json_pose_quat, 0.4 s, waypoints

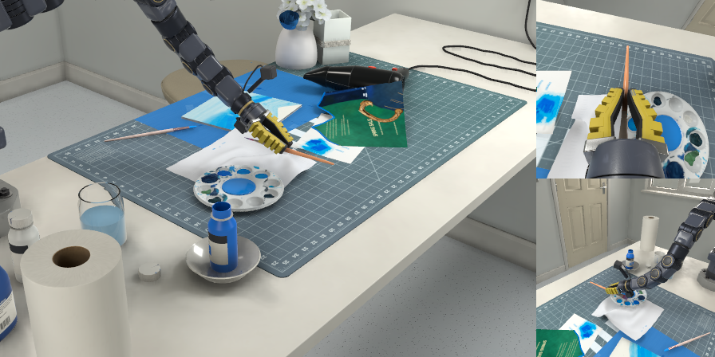R 477 -307 79, 11 -83 -54, -99 -13 0, 2. Camera -512 -1106 715, 67 56 -49, 65 -76 1
{"arm": {"position": [0.477, -0.307, 0.079], "rotation": [0.315, 0.659, -0.580, 0.362], "gripper": 0.002}}

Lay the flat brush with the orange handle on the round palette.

{"arm": {"position": [0.441, -0.295, 0.054], "rotation": [0.315, 0.659, -0.581, 0.360], "gripper": 0.000}}
